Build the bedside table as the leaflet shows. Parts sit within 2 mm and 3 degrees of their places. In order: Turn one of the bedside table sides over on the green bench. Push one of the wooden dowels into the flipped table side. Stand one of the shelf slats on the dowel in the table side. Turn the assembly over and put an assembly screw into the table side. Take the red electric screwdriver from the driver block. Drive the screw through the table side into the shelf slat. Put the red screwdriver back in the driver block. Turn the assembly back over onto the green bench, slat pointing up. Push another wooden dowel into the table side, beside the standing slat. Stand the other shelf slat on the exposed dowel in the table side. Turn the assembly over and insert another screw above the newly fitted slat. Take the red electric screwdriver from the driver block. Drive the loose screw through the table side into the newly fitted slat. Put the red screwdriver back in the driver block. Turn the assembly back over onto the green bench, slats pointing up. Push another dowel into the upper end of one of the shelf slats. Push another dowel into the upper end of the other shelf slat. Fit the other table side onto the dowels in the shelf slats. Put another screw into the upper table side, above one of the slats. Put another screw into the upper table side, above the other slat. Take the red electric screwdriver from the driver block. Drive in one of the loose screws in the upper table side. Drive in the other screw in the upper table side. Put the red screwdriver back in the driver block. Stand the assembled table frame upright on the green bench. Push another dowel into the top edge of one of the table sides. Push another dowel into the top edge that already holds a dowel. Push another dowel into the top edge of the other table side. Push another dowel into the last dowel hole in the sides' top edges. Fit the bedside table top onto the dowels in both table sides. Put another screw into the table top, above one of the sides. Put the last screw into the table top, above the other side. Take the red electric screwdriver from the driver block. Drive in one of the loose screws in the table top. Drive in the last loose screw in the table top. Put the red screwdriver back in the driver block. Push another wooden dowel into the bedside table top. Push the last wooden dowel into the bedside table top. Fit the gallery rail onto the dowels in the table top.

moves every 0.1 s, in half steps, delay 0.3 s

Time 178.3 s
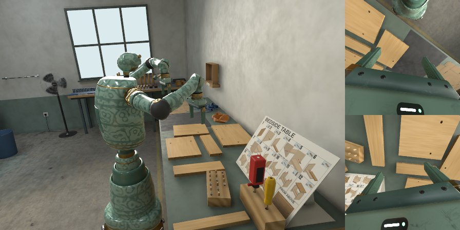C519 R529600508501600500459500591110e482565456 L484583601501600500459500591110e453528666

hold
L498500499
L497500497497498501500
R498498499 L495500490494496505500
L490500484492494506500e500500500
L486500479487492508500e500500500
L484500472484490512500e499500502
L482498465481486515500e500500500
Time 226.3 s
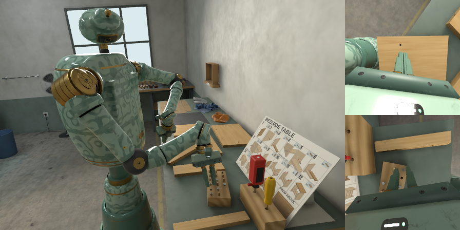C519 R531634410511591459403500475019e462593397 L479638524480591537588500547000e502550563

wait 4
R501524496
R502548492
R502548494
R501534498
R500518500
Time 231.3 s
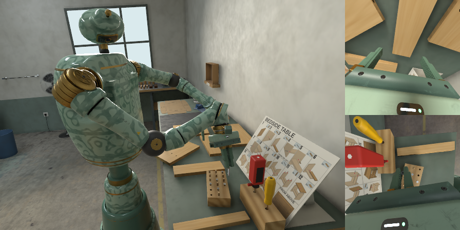C519 R548614410511591459403500475009e478580403 L554638520502597474600500510102e499551568

L500552525501500498500
L500542508
L499532502
L498524499
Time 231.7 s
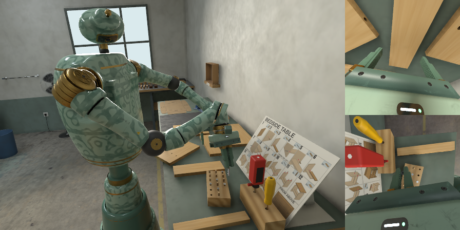C519 R548614410511590459403500475009e478580403 L554650526503597474600500509102e498557565

hold
L499502502
hold
L500500500500500500460
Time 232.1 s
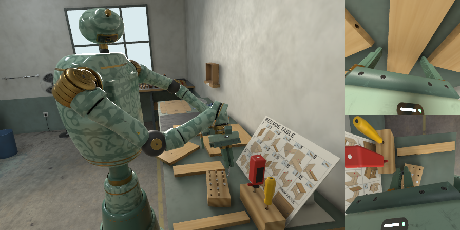C519 R548614410511590459403500475009e478579403 L554655527503597474600499509102e498560563

L499500497500500500460
L498498499500500500460
L500498500500500500490
L500498500500500500490
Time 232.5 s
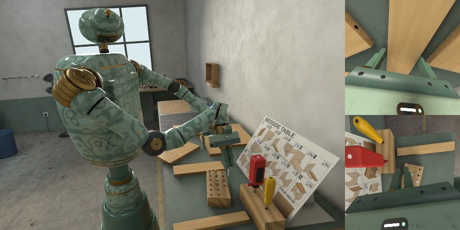C519 R548614410511590459403500475009e478579403 L554655527503597474600499509075e498560563

L498498499500500500490
hold
L500498500
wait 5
L501496498
hold
hold
hold
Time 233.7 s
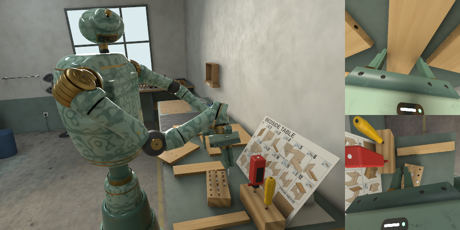C519 R548614410511590459403500475009e478579403 L554655527503597474600499509076e498560563

R493482483502504488500 L499474502
R489464463506508475500 L500452500503502499500
R479448445509512463500 L497438497511512493500
R474438435509516457500 L495436490516526488500
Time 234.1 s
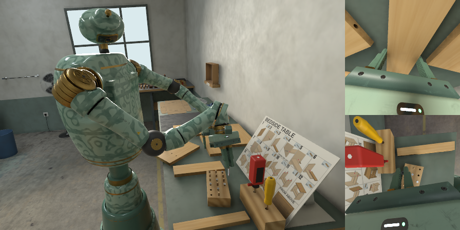C519 R548612409514590459403504476009e477581402 L554653527503596474600499509076e498559564

R469434432510516455500 L495450484524538482500
R466432435509516457500 L496468480530544478500
R464430434509516459500 L496474478533546475500e514478494
R463432438510516461500 L496472478532546472500
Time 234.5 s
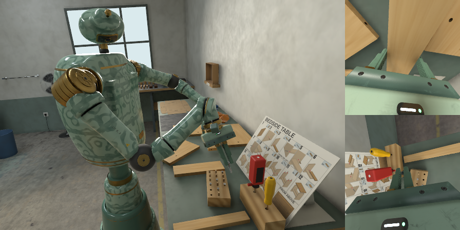C519 R543600396537585463407535487009e466589390 L553641525508599485599491491076e498551569

R466442447508514467500e461506450 L496472478532544470500
R473454460506512475500 L496472478530544470500
R486474477502506486500 L497472476531544468500
R496492492 L497472476532542466500
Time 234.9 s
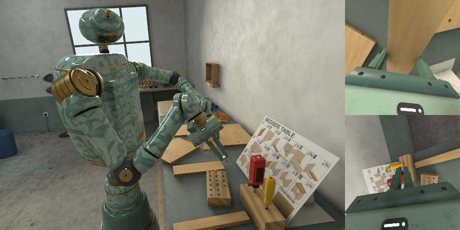C519 R535585383557574464420561500009e456593379 L553636520527596504586478454076e500547568

L495470475530540463500
L494468473528540463500
L492466470529538461500
L491466470530538459500
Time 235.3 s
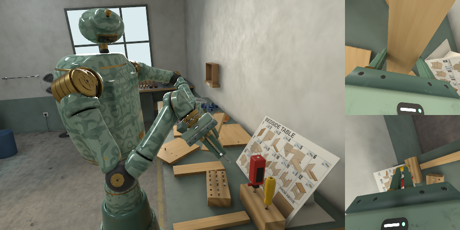C519 R534582380560571463424565502009e453593376 L552631516549586512564474427076e501548567

L491464470528536458500
L486462471528534458500
L485460468528534456500
L483460467526534456500e503518484
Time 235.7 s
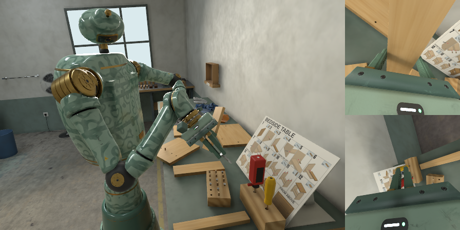C519 R534582380560571463424565502009e454593377 L550622508578561510528480406076e501552564

L484464472523528461500e504512487
L486472479516520469500
L493484489510510482500
L497496497
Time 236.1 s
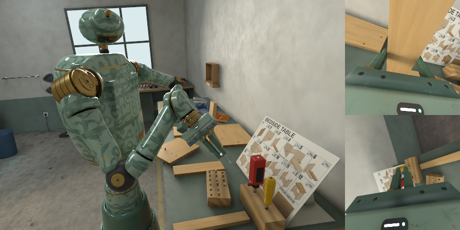C519 R534582380560571463424565502009e454593377 L547614502594533499500495400076e501556562

hold
hold
hold
hold
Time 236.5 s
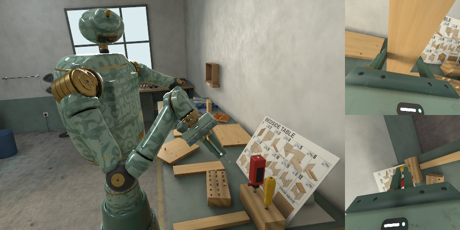C519 R534582380560571463424565502009e454593377 L546613500597525495495500400076e501557561

B500499503
B498495511
R498498499 B496490522
B494485533
R496498499501500498500 B493480543
B492476553
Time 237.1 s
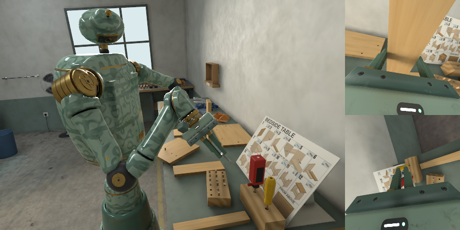C519 R535582382561571464424565501009e455593376 L545613502597526498498500400076e496557561

B491472562
B490469568
B489466573
L499496497 B488465576
